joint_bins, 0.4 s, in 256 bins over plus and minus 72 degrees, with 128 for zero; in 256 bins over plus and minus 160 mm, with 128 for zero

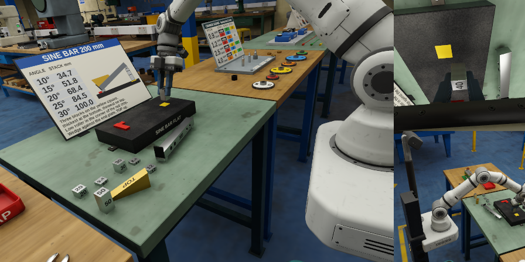R joints 20 45 78 23 64 -113, 672 -138 109, 4 35 -93, -99 14 1, 24. Torso joints 544. Base. Camera 174 554 389, 43 -77 -47, -89 -44 -10

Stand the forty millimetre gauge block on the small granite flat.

129 136 116 127 132 129 1 128 128 128 128
